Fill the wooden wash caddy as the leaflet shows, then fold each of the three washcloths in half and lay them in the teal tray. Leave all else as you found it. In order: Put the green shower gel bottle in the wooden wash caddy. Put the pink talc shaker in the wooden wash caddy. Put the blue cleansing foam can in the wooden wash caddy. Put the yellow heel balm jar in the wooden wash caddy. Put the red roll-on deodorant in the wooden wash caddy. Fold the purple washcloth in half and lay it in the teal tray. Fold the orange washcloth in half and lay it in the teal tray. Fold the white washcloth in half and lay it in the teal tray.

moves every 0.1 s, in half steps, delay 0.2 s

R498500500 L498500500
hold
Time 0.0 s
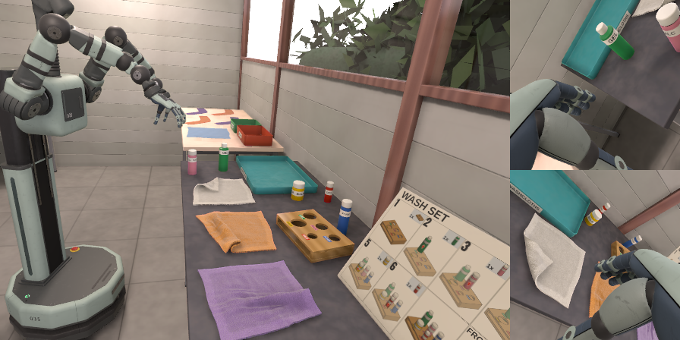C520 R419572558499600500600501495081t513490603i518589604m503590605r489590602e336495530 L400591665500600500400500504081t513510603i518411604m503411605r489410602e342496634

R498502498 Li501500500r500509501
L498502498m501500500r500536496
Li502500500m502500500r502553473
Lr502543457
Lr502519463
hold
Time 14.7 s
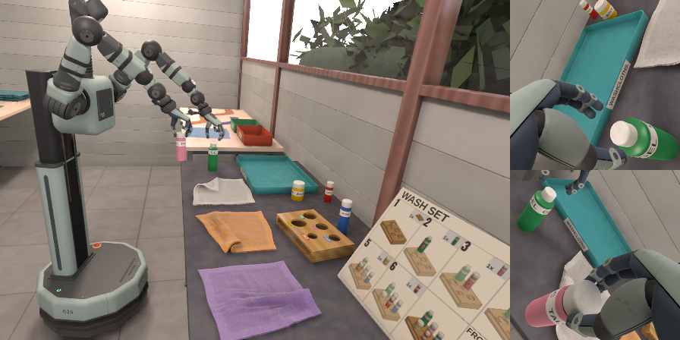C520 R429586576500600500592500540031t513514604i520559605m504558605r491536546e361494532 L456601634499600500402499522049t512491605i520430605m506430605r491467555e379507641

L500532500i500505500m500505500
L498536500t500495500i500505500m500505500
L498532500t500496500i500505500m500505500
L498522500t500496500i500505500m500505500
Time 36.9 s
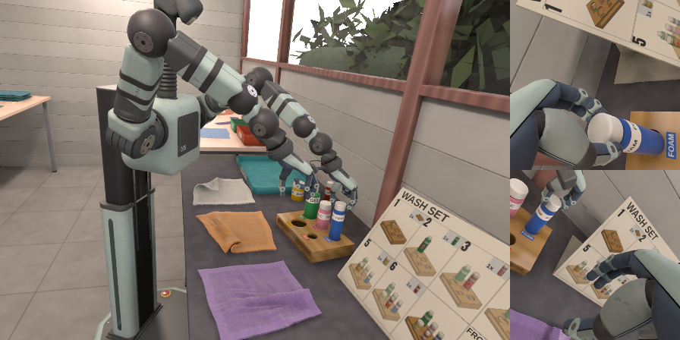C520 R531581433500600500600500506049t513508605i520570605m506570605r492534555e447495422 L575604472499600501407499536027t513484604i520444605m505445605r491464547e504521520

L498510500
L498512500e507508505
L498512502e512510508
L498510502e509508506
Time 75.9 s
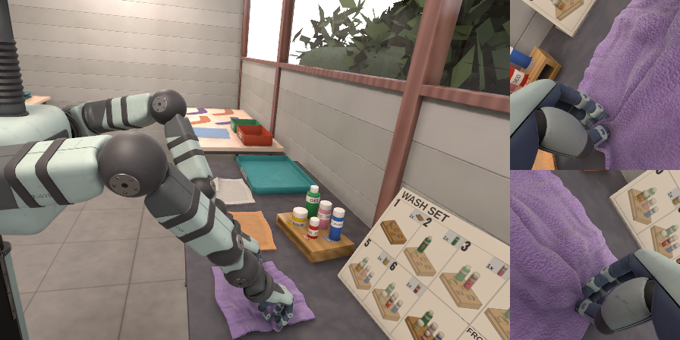C520 R521642391501600500589499546003t514529602i517544604m506546605r489542602e460540355 L505641435501600499402501480001t512463601i519450605m504449604r489454602e447537453

Rt504536479i498475487
Rm497486493 Li497526487
Rt505538478i497475486m500485493
Rt505539477 Lt506469480
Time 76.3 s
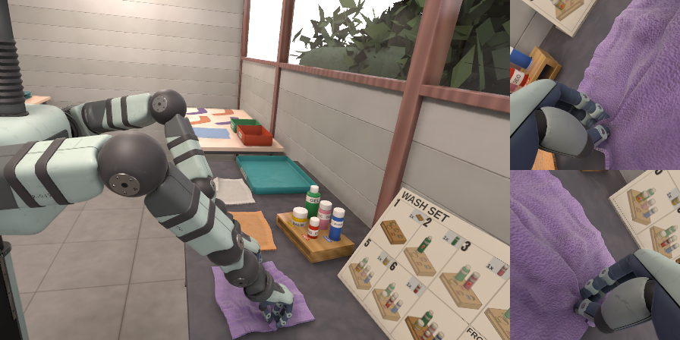C520 R521641391501600501589499546002t514528603i517542605m504544605r489539603e460540355 L505641435501600499402501480001t512463601i519450605m503449604r489455602e447537453

R493502495i497475485m500485492 L495500507m501512495
R493486495t505540476i496474485 L495486507
R495462497 L497466505
R496438499t505541476i496474484m501485492 L498446500i498527486r500501500
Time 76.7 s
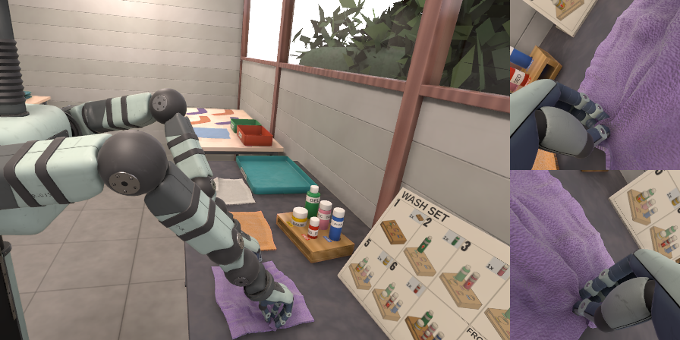C520 R521641391500600500589500546002t514528604i518542605m503542606r489539602e459539355 L505640435500600500402500480001t512463602i518449606m503449605r489456602e446536453

R496420501498504500500t505542475 L496432501502496500500i498528486
R498408500498506500500 L498420500502494500500
R489406506500506500500 L495416505500496502500
R478410512500510500500 L491416508t507468479m501513494
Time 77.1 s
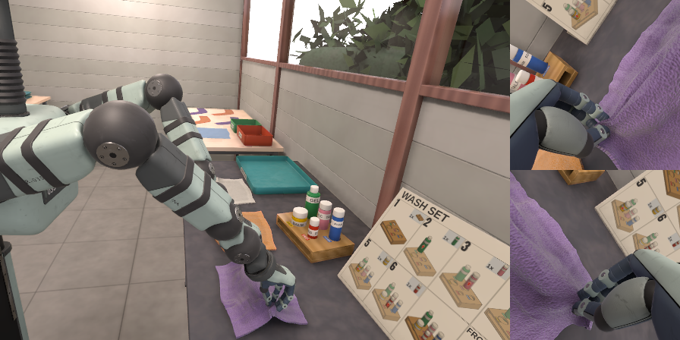C520 R520624390500600499590501543002t514527604i518541605m503541606r489539602e454525354 L505625435500600501403501477001t512463602i518450606m503449605r489456602e442524454

R459422522498514500500 L481418520500504500500
R441438532498518502500m502485491 L472426534500510500500
R429454542500520500500 L462440546500516502500r500501500
R423468545500520500500m502485491 L453454554500522502500
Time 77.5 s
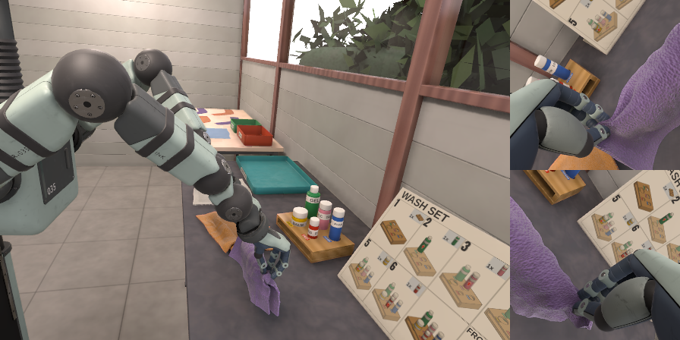C520 R514608394499600499593501536002t514527604i518541605m503541606r489539602e448514355 L502609438500600501402500479001t512463602i518449606m503449605r489456602e436514457

R425476543498520500500 L453466554500522500500
R434480537498518500500 L460474548500520500500
R450484528500514500500 L470482536500514500500
R465490519500510500500 L478488525500510500500
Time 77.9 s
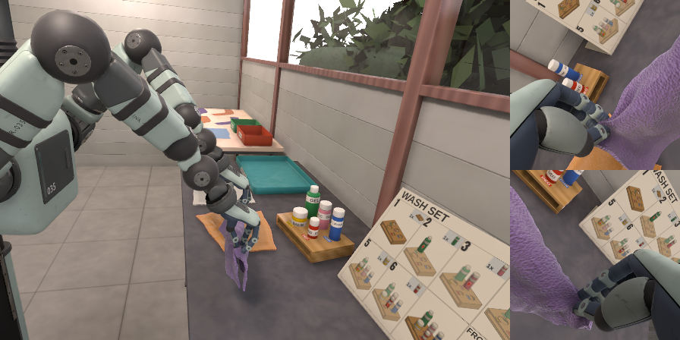C520 R497600404499600499598501520001t514527604i518541605m503541606r489539602e437502365 L492599451499600501400499496001t512463602i518449606m503449605r489457602e424501474

R481496508 L488494510
hold
hold
hold
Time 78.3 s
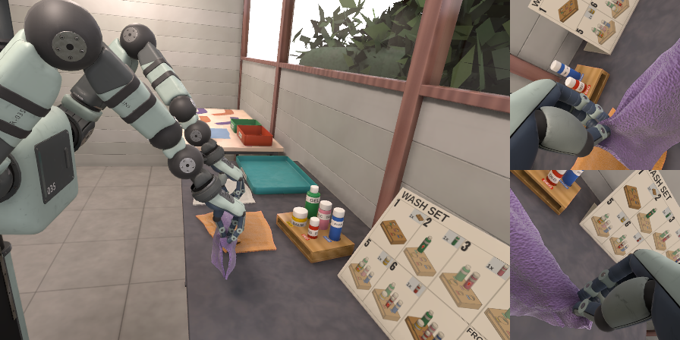C520 R492598407500600499599501516001t514527604i518541605m503541606r489539602e434500368 L489597454499600501400499500001t512463602i518449606m503450605r489457602e421499478

R498502500
hold
hold
hold
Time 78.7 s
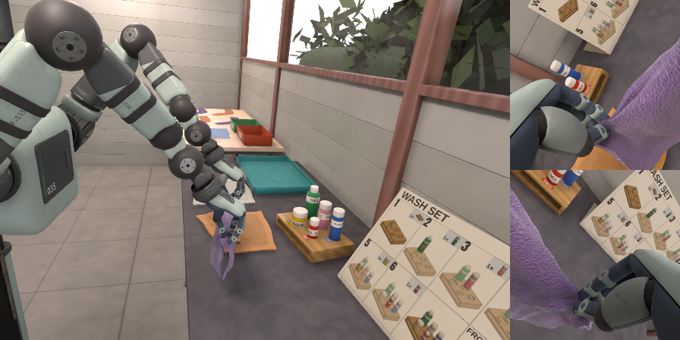C520 R493598407499600499599501516001t514527604i518541605m503541606r489539602e434500368 L489597454499600501400499500001t512463602i518449606m503450605r489457602e421499478

hold
hold
hold
hold
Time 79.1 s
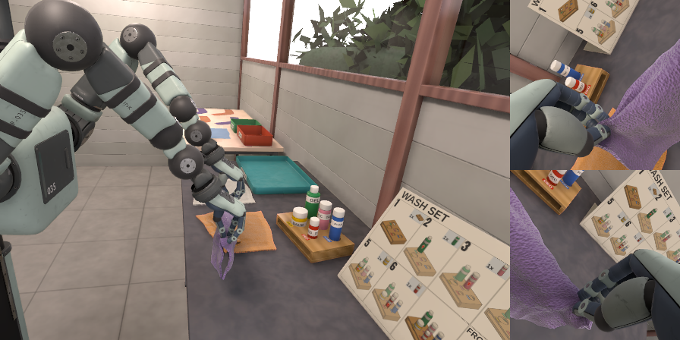C520 R493598407499600499599501516001t514527604i518541605m503541606r489539602e434500368 L489597454499600501400499500001t512463602i518449606m503450605r489457602e421499478

hold
L498500500
hold
hold
